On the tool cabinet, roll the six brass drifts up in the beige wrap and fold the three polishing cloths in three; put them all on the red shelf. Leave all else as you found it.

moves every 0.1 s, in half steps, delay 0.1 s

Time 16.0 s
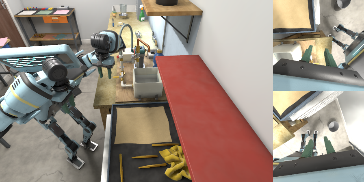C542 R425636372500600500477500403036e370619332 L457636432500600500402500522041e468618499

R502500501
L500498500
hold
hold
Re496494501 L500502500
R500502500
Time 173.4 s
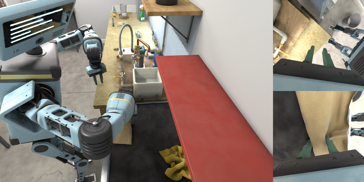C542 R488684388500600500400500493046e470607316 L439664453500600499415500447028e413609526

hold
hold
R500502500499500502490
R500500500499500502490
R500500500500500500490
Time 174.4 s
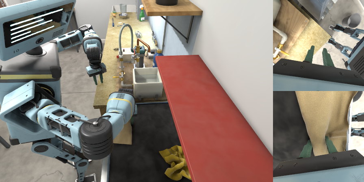C542 R488684388500600500400500493043e470607316 L439664453500600499415500447028e413609526

hold
hold
hold
hold
hold
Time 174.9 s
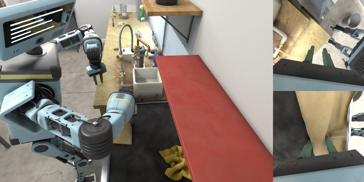C542 R488684388500600500400500493043e471607316 L439664453500600499415500447028e413609526

hold
hold
hold
hold
R502488501501500498500e498486501
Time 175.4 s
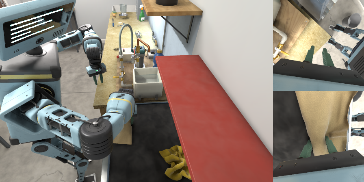C542 R488684388500600500400500493043e471607316 L439664453500600499415500447028e413609526

R506478500499500496500e496484499
R512464501500500494500e495486497
R516460502500500492500e495486497
R522460502502500486500
R529462501501500480500
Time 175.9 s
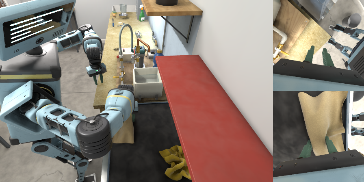C542 R492677388508600501401508493044e469603315 L439664453500600499415500447028e413609526

R534462503502500476500
R538466504502500478500
R542472505502500476490
R545482504500500475466
R545486502500500477500
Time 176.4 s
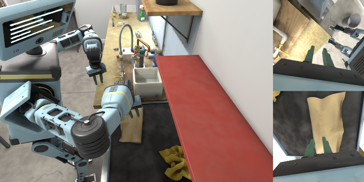C542 R503668389530595502405530493011e468601314 L439664453500600499415500447028e413609526

R529492501
R510498501501500496500
hold
hold
R496504499500502506540
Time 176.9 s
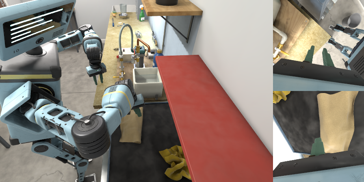C542 R506667389536593503407536494000e468601314 L439664453500600499415500447028e413609526

R492508500500506515540
R487512501499508518540
R485514500500508523540
R484514500500508525540
R482514499499510527540
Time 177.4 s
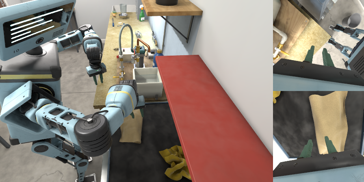C542 R503670389518598501402518500056e470602317 L439664453500600499415500447028e413609526

R484514500500510525540
R487512501501508521529
R489508501500506515500
R492506500499504510500
hold
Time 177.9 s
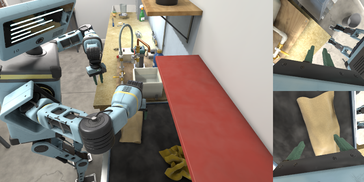C542 R500673389501600500400501507100e471603319 L439664453500600500415500447028e413609526

hold
hold
R500506500500500500496
R500512500
R500518500499502502500
R502520501
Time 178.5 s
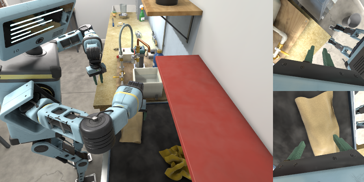C542 R500675389500600500400500507096e472604319 L439664453500600499415500447028e413609526

R502522501
R502520501
R499516502502502501500
R499510502
R500504500
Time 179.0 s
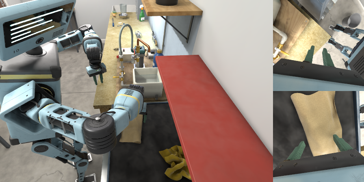C542 R500680390499600500400499509096e472606320 L439664453500600499415500447028e413609526

hold
hold
R500502500
R500506500e501494504
R500508500
R502508501
